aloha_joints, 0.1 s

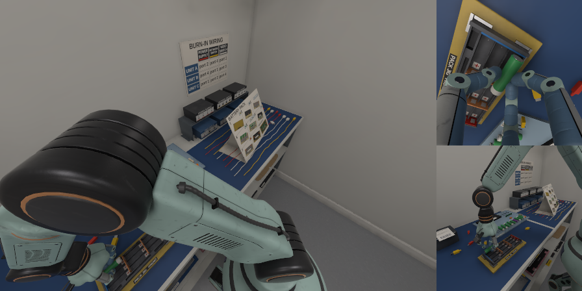R joints -45 31 106 -11 38 52, 340 341 56, 3 -1 -100, 100 1 3, 11, tips 0 -20 147, 6 8 144, -7 8 144. Torso joints 286. Base. Camera 26 149 680, 47 -53 -70, -75 -66 0
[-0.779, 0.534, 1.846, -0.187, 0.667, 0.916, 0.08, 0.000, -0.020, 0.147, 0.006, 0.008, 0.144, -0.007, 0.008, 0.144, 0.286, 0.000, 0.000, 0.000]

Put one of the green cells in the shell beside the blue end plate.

[-0.772, 0.540, 1.847, -0.174, 0.656, 0.900, 0.00, 0.000, -0.006, 0.140, -0.001, 0.000, 0.138, 0.000, 0.000, 0.139, 0.286, 0.000, 0.000, 0.000]
